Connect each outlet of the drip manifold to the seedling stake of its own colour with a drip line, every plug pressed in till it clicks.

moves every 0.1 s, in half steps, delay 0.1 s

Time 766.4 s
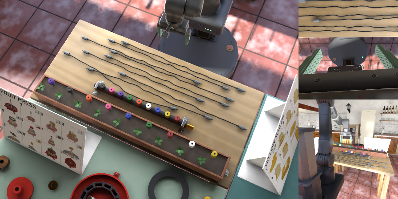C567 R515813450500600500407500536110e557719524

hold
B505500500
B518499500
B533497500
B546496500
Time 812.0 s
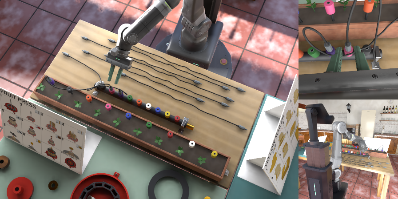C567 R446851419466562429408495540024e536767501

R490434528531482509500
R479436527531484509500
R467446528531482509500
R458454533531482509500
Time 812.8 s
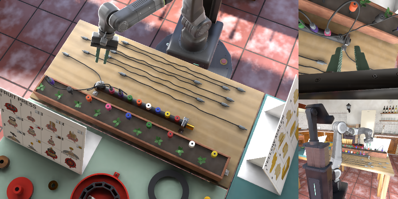C567 R433829433472585456404472506024e533767500

R442498542531482509500
R442502542531482509500
R445508541531482509500
R445514541531482509500
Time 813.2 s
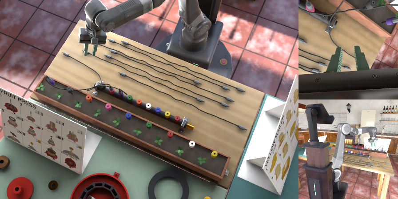C567 R420828442471592473407466485024e523770494

R446520539531484509500
R448526540531484509500
R448532539531482509500
R452536536531482509500
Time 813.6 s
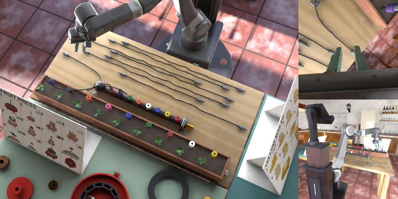C567 R408833451468594491412467465024e513774490

R456540533531482509500
R458544533530482511500
R462550530530482511500
R463552528531482509500
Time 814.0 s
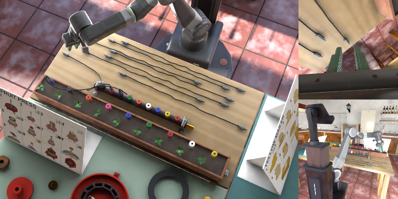C567 R398842458461592507421471446024e506778486

R467554525531482509500
R467556524531482509500
R470558523531482509500
R473558522531482509500
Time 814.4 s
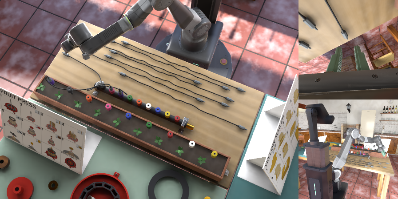C567 R390854464453586522431481430024e500782483

R476554519531482509500
R483548516531482509500
R491534509525484508500
R495520504517488506500
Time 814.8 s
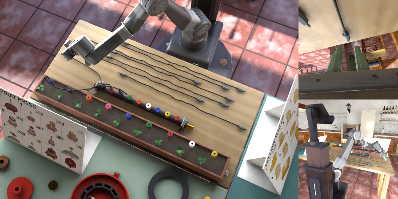C567 R384866468444576535442495419024e494786480

R499506502509494505500
hold
R502498501
R502498501500500500500
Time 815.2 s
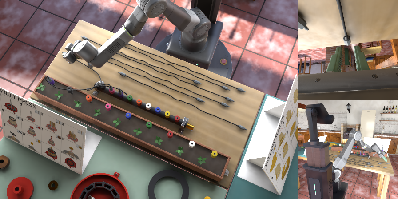C567 R383869468440571537447500415024e493787479

hold
hold
hold
R501496503
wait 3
R496514507
